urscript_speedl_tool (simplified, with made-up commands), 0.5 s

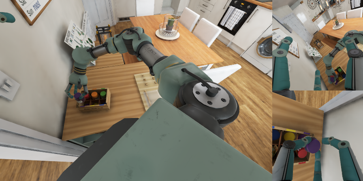R -357 515 336, -37 82 -44, -93 -31 20, 39, tips 0 -28 147, 20 11 144, -27 16 147. L -231 22 270, 10 25 96, 99 6 -12, 142, tips 0 82 147, 71 -41 147, -71 -41 147. Base. Head -47 54. Camera 682, 0 81 59, 100 0 0

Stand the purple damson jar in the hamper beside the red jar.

right: speedl(in_tool([-0.047, -0.031, 0.077, 0.00, -0.01, -0.01]), a=5)
right: rq_move(212)
right: set_thumb([0.000, 0.000, 0.000])
right: set_index([0.000, 0.000, 0.000])
right: set_middle([0.000, 0.000, 0.000])
left: speedl(in_tool([0.000, 0.000, 0.000, 0.00, 0.00, 0.00]), a=5)
left: rq_move(0)
left: set_thumb([0.000, 0.000, 0.000])
left: set_index([0.000, 0.000, 0.000])
left: set_middle([0.000, 0.000, 0.000])
set_base([0.000, 0.000, 0.000])
set_head([0.00, 0.00])
